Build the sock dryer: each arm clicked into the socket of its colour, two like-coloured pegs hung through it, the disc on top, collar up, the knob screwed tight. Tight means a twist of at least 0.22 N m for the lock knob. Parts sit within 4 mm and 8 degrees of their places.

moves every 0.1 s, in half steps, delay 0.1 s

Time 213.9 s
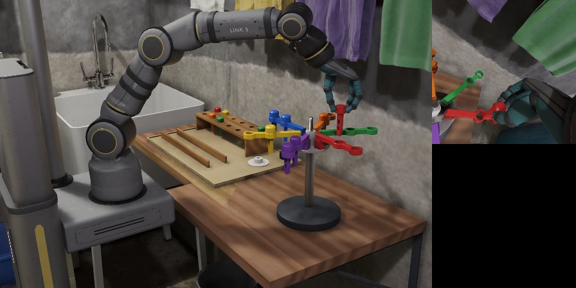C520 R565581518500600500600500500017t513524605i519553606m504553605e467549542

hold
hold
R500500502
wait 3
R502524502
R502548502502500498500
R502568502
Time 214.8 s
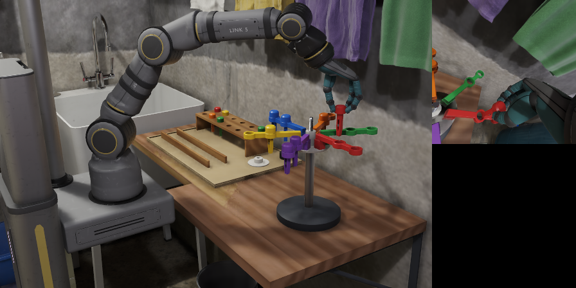C520 R565582518500600500600500499017t513524605i519553606m504553605e466548543

R500572500t504521493i498484494
R500564500
R500550500
R500530500
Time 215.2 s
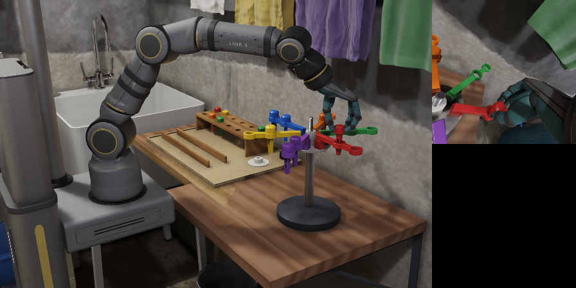C520 R565594518500600501600500500017t513524605i519553606m504553605e465548543

hold
hold
hold
Rt502516495i498487496m500496499
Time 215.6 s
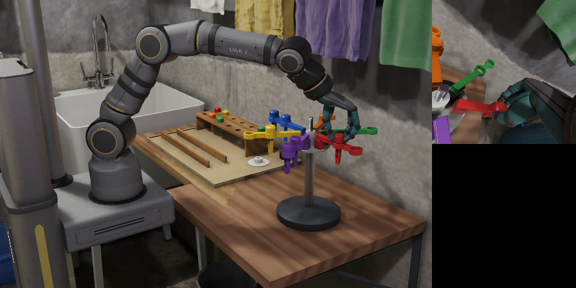C520 R565598518500600501600500500017t513524605i519553606m504553605e465548543

Rt501506499i499496499m500499500
Rt500499500i501500500m500501500
Rt500499500i501501500
Rt500499500i500502500m500502500
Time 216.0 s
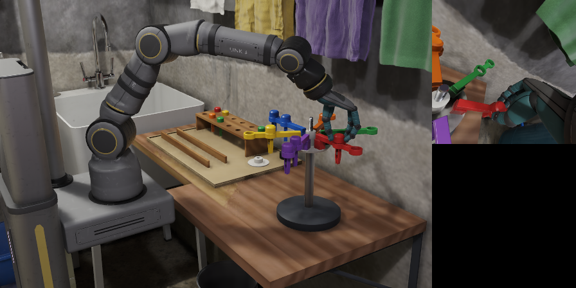C520 R565598518500600501600500500020t513522605i519555606m503554606e465548543

Rt500498500m500503500
Rt500495499i500506499m500506499
Rt500494499i500507499m500507499
Rt500496500i499505500m500505500
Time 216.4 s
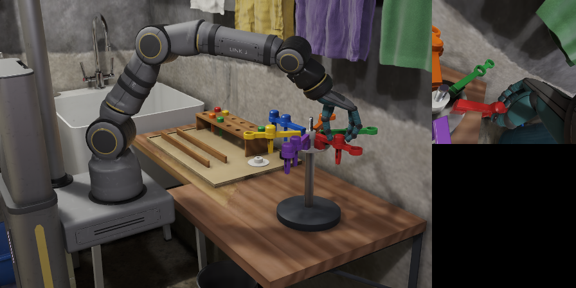C520 R565598518500600501600500500028t513518604i519559606m503559605e465548543

Rt500499500i499502500
hold
R502498500
R502494500
R500472500
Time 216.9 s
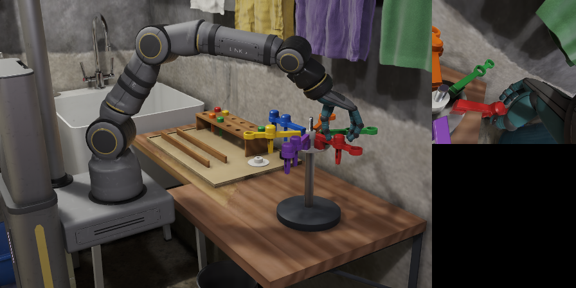C520 R565598518500600501600500500034t513516604i518562605m503562605e465548543

R499446504
R497428522
R494430546500498500500
R489452581500496500500
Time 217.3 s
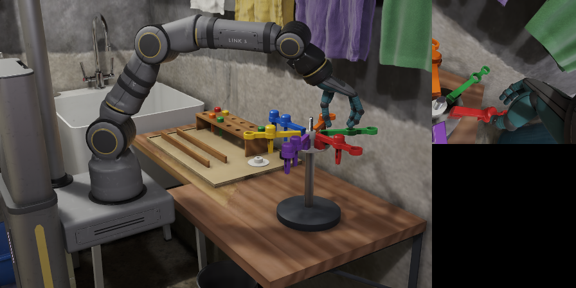C520 R565589520501600501600499500034t513516604i518562605m503562605e465547543

R485476609500494500500
R483492629500492500500
R480500635500492500500
R478504634500492500500
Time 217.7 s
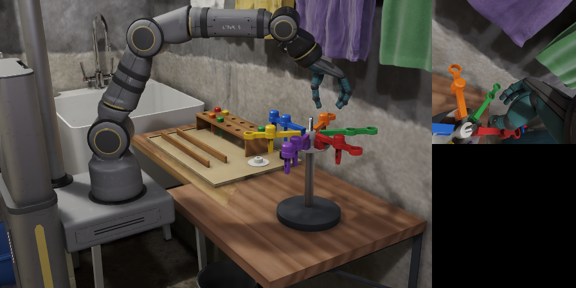C520 R562584539501600501600499503034t513516604i518562605m503562605e460544548

R474506632500494500500
R470512629500492502500
R465516628500492502500
R461520628500492502500
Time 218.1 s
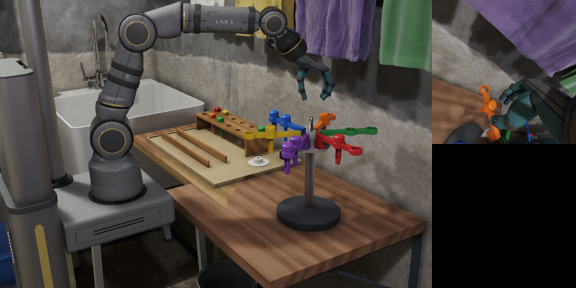C520 R557586563501600501600499508034t513516604i518562605m503562605e453541553

R457524625500492500500
R455526623500492500500
R453530621502492500500
R450532618502494500500
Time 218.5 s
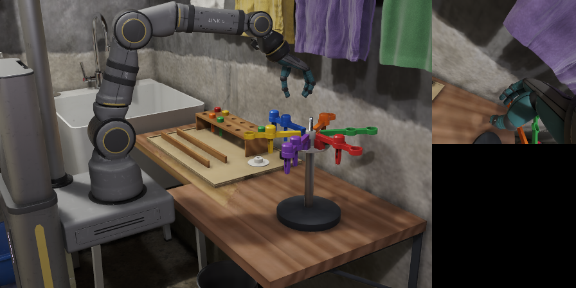C520 R548591588501600500599499513034t513516604i518562605m503562605e448540557

R448534618500494500500
R446536618500492500500
R446538618500492500500
R444538616500492500500
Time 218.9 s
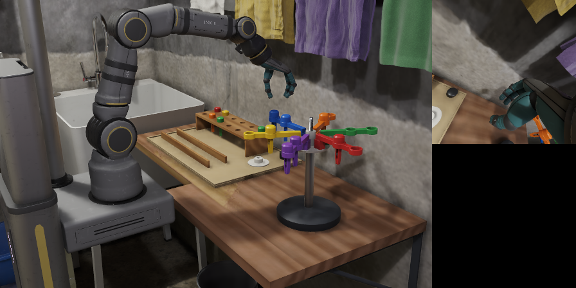C520 R540596606501600500599499517034t513516604i518562605m503562605e447540560

R444538616500492500500
R444540614500492500500
R442540613500492500500
R442540613500494502500
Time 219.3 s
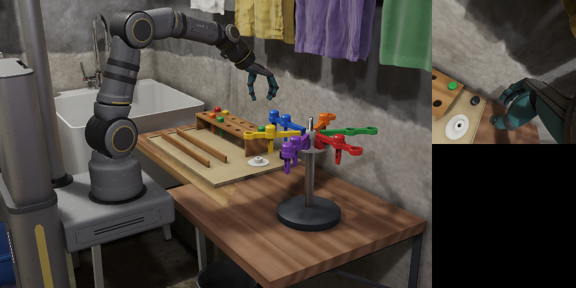C520 R530603627501600500598499521034t513516604i518562605m503562605e447541565

R442540613500494502500
R442540613502494500500
R442540613502492500500
R442540613502492500500
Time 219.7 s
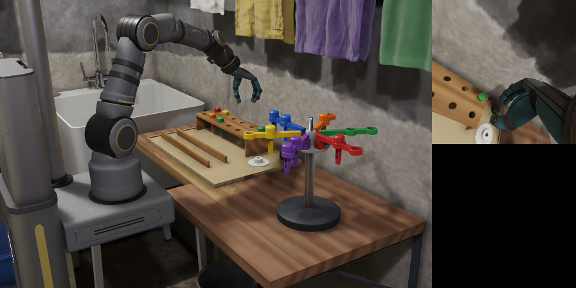C520 R519610647500600500597500525034t513516604i518562605m503562605e449545575

R444540614500492500500
R442540613500492500500
R445540612500492500500
R445542610502492500500
